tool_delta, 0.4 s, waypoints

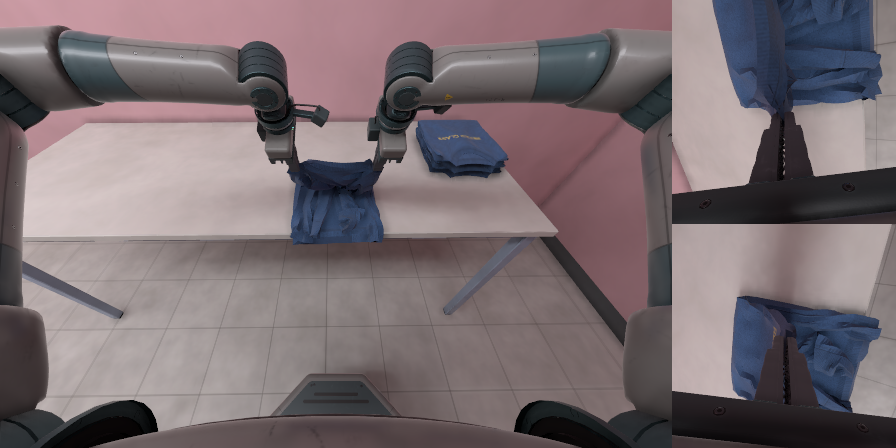R 111 345 509, 0 90 44, 0 44 -90, 3. L -110 344 505, 0 90 44, -1 44 -90, 3. Base. Head 0 49. Camera 1339, 0 75 66, 100 0 0

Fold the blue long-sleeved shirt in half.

R502542518517500500497 L501539520517500500497 B500500500
